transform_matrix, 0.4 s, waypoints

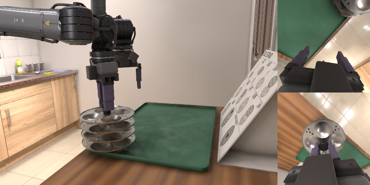R 252 -167 139, 0 0 -100, -73 68 0, 30. L 219 47 150, 0 1 -100, -89 -46 0, 94. Base. Camera 549 -706 308, -33 92 -22, 94 33 -4
right matrix: -0.681 -0.732 0.001 0.252 -0.732 0.681 0.002 -0.167 -0.002 0.001 -1.000 0.139; gripper: 0.030
left matrix: 0.458 -0.889 -0.002 0.219 -0.889 -0.458 0.005 0.047 -0.005 -0.001 -1.000 0.150; gripper: 0.094
base: 0.000 0.000 0.000

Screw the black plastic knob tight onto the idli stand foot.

right matrix: -0.998 0.069 -0.007 0.252 0.069 0.998 0.001 -0.167 0.007 0.000 -1.000 0.135; gripper: 0.001
left matrix: 0.458 -0.889 -0.002 0.219 -0.889 -0.458 0.005 0.048 -0.005 -0.001 -1.000 0.151
